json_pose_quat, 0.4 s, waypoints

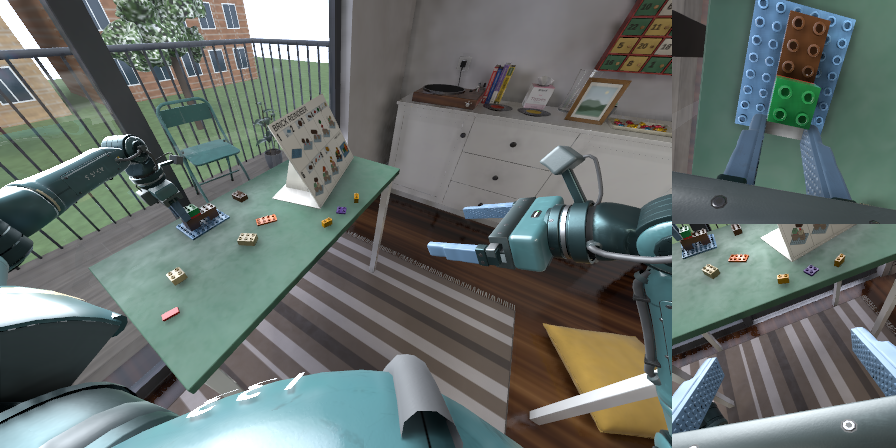R 425 -93 227, 45 69 -56, 85 -52 5, 110. L 473 598 64, 13 -5 -99, -32 -95 1, 31. Base. Camera 110 23 481, 72 21 -67, 28 -96 0
{"right": {"position": [0.425, -0.093, 0.227], "rotation": [0.211, -0.764, -0.444, -0.418], "gripper": 0.110}, "left": {"position": [0.473, 0.598, 0.064], "rotation": [0.015, 0.985, -0.159, 0.067], "gripper": 0.031}, "base": [0.000, 0.000, 0.000]}

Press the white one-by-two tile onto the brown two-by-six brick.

{"left": {"position": [0.472, 0.598, 0.063], "rotation": [0.015, 0.985, -0.159, 0.066], "gripper": 0.000}}
